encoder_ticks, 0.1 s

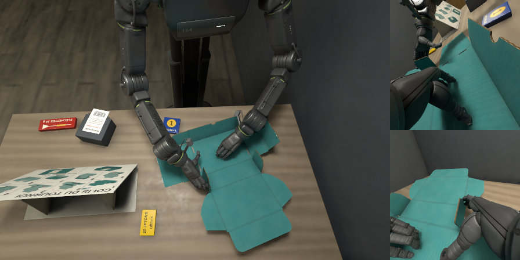R joints 10 16 -19 83 53 -47 17, 509 -73 60, -11 70 -70, 99 5 -10, 81, tips 13 -31 89, 18 115 86, 3 114 89, -11 111 87, -26 105 70. L joints 22 30 -57 90 52 -44 -28, 424 51 12, 1 -1 -100, -40 92 -2, 80, tips 13 7 104, 18 -82 106, 4 -91 104, -10 -86 102, -24 -85 87. Torso joints 852. Base. Camera 675 -186 829, -41 13 -90, 23 97 4
2167,2226,1827,2991,2654,1508,2237,81,13,-31,89,18,115,86,3,114,89,-11,111,87,-26,105,70,2304,2394,1402,3075,2644,1542,1734,80,13,7,104,18,-82,106,4,-91,104,-10,-86,102,-24,-85,87,852,0,0,2048

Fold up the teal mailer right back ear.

2109,2247,1836,3097,2619,1482,2295,81,13,-32,89,17,108,90,3,110,91,-11,111,87,-26,105,69,2305,2386,1396,3052,2645,1542,1726,66,12,-12,107,18,-76,107,3,-83,106,-10,-86,102,-24,-85,87,851,0,0,2048
